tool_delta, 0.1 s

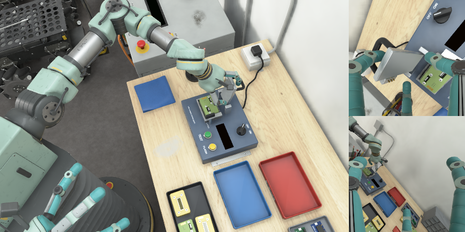R -199 544 124, 71 9 70, 71 -16 -69, 142, tips 0 -82 147, 71 41 147, -71 41 147. L 81 912 566, 46 88 7, -19 17 -97, 75, tips 0 44 147, 43 -25 147, -38 -22 147. Camera 1962, -10 88 46, 99 11 0

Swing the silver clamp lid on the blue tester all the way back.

R500500500500500500500 L503496509501500500499t500500500i499501500m500500500
